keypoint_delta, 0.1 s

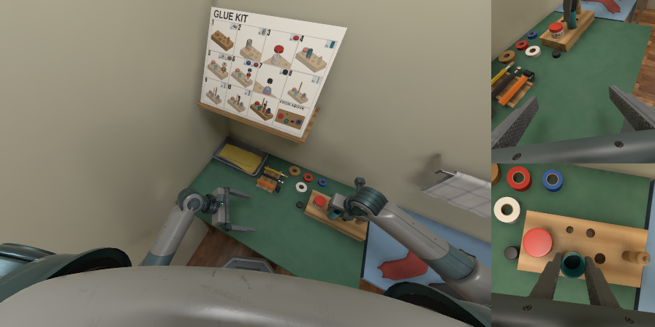R 390 715 254, 12 97 23, 88 0 -48, 39. L 16 681 239, 76 65 7, 10 0 -100, 127. Base. Head 6 54. Camera 800, 0 81 58, 100 0 0

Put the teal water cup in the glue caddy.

R500510500504500497496499502 L500500500 B500500500
